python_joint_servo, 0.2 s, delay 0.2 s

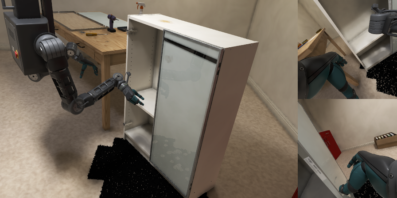R joints 8 4 -15 96 -62 -100 148, 521 -359 589, 66 -53 -53, -61 -79 4, 41, tips 15 8 124, 15 86 126, 6 43 74, -10 40 66. L joints 0 9 -45 139 -21 -105 36, 345 50 643, 0 0 -100, -100 0 0, 96, tips 15 12 123, 21 -106 124, 4 -106 125, -13 -107 122. Torso joints 155. Base. Camera -274 -1396 1321, 56 68 -48, 80 -60 8
right.servo_j([0.132, 0.065, -0.267, 1.674, -1.089, -1.744, 2.589])
right.gripper.move(0.041)
right.move_thumb(0.015, 0.008, 0.124)
right.move_index(0.015, 0.086, 0.126)
right.move_middle(0.006, 0.043, 0.074)
right.move_ring(-0.010, 0.040, 0.066)
left.servo_j([-0.008, 0.158, -0.779, 2.431, -0.359, -1.829, 0.632])
left.gripper.move(0.096)
left.move_thumb(0.015, 0.012, 0.123)
left.move_index(0.021, -0.106, 0.124)
left.move_middle(0.004, -0.106, 0.125)
left.move_ring(-0.013, -0.107, 0.122)
torso.move(0.155)
base.move(0.000, 0.000, 0.000)

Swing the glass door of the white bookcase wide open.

right.servo_j([0.324, 0.023, -0.202, 1.366, -1.069, -1.672, 2.729])
right.move_thumb(0.015, 0.008, 0.125)
right.move_index(0.015, 0.086, 0.125)
right.move_middle(0.007, 0.043, 0.074)
left.servo_j([-0.009, 0.158, -0.779, 2.432, -0.358, -1.828, 0.632])
